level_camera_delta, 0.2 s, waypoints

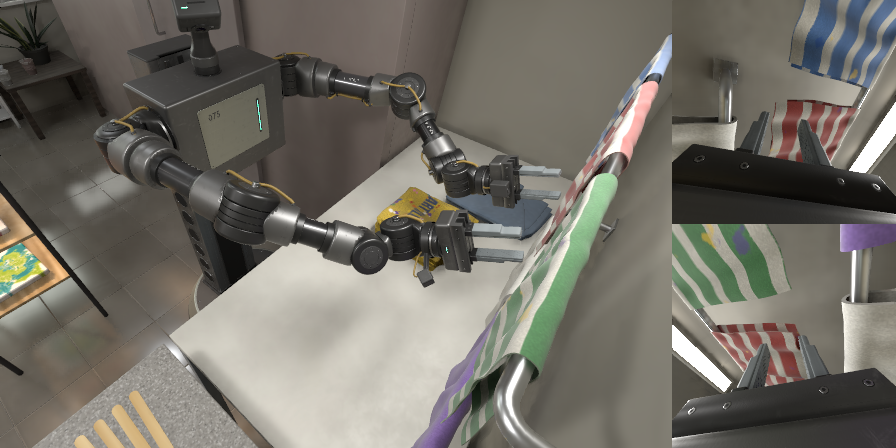R 316 439 389, 80 -42 -42, 38 91 -20, 41. L 469 454 573, 70 -42 -58, -32 -91 27, 41. Base. Camera 1649, 3 72 70, 100 -4 0

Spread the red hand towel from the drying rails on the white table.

R510496494 L510496492500500500500 B500500500
